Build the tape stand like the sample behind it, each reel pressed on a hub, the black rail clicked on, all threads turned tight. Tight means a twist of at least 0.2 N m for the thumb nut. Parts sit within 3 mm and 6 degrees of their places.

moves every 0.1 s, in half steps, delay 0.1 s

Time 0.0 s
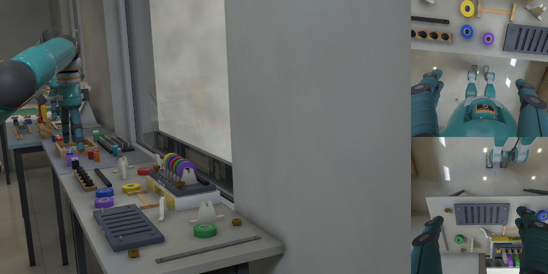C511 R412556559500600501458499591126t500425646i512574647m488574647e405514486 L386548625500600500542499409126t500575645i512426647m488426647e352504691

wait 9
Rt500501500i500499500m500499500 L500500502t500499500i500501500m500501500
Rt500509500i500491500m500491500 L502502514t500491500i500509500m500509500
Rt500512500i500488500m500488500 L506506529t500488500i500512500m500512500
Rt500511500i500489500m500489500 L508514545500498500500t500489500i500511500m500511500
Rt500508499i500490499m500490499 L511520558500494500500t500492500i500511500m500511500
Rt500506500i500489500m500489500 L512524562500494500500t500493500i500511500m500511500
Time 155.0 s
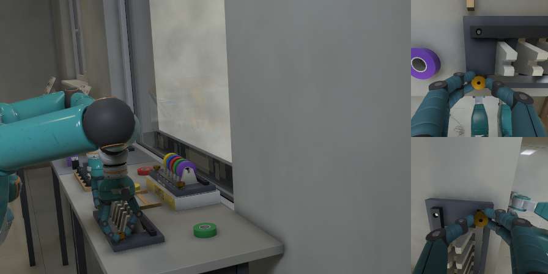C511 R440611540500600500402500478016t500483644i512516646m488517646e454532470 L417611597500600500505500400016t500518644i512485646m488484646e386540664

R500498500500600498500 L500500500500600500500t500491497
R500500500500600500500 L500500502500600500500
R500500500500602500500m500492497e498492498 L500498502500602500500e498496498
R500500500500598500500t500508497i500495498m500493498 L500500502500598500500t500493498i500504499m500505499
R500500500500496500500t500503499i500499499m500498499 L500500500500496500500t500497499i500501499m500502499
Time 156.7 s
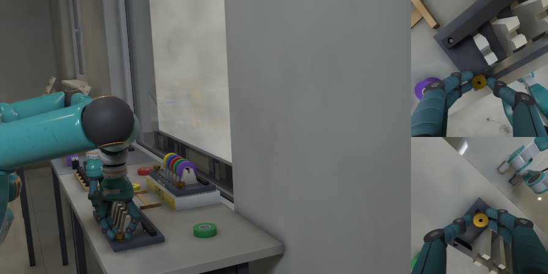C511 R440612540500600500409500541023t500480645i512519646m488520646e454532470 L416611597500600500493500400024t500521645i512480646m488480646e386541664

L500500500500418498500i500500501m500501501e500494498
L502500500500418500500t500499500m500501500
L502500500500418500500t500500501i500499500
L500502500500442500500t500497499i500502499m500503499
L500500500500476500500t500491497i500507498m500508498
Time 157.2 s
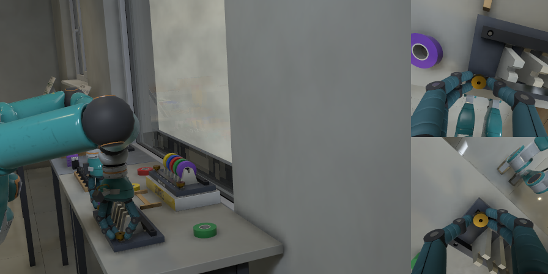C511 R440612540500600500409500541023t500480645i512519646m488520646e454532470 L417612597500600500561500420022t500520645i512481646m488481646e386541664

Lt500499500i500499500m500500501
Lt500495499i500502500m500504499
Lt500490496i500505498m500509497
Lt500485494i500510497m500512495
hold
Lt500486495m500512496
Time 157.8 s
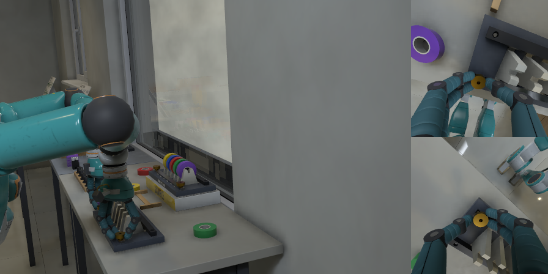C511 R440612540500600500409500541023t500480645i512519646m488520646e454532470 L417612597500600500561500421016t500517645i512484645m488483646e386541664

Lm500511496
Lt500491497i500504499m500508498
L500500500500502500500
L500500500500530500500
L498500500500572500500e500494498
L498500500500594500500
L500500500500600500500i500505499m500509497
